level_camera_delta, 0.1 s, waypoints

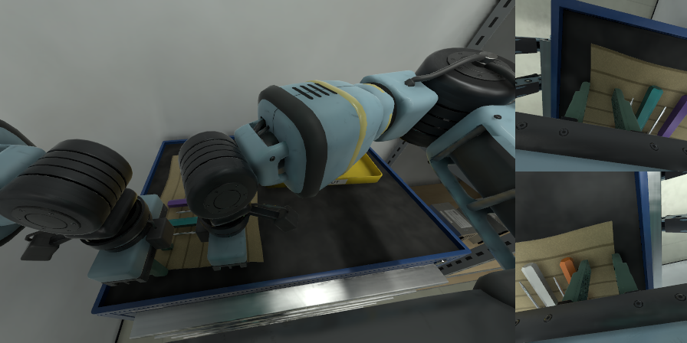R -44 341 125, 0 100 -1, 11 0 -99, 33. L -174 338 107, 0 100 1, -11 -1 99, 33. Base. Camera 354, 0 72 70, 100 0 0

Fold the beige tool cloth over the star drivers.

R500504502499500500490 L500502502501500500491 B500500500
